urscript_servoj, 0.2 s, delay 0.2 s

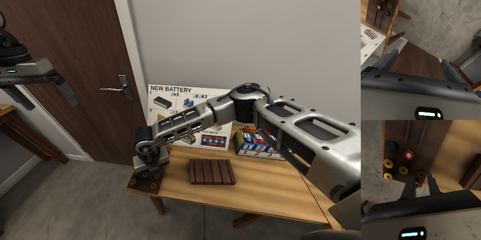R joints 82 5 -109 95 -100 72 80, 347 45 55, -1 0 -100, 22 -98 0, 31. L joints 106 52 -90 82 -82 103 -149, 490 320 322, 0 0 -100, 0 100 0, 110. Torso joints 452. Base. Camera 122 -14 531, 73 -13 -67, -17 -98 0
servoj([1.4318, 0.0837, -1.8961, 1.6620, -1.7421, 1.2487, 1.4045]) # right
rq_move(183) # right
servoj([1.8519, 0.9141, -1.5780, 1.4343, -1.4273, 1.8063, -2.6037]) # left
rq_move(0) # left
set_torso([0.452])
set_base([0.000, 0.000, 0.0000])

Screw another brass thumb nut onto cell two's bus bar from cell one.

servoj([1.3823, 0.0695, -1.9301, 1.6151, -1.7829, 1.2116, 1.3943]) # right
set_base([0.000, 0.000, 0.0003])
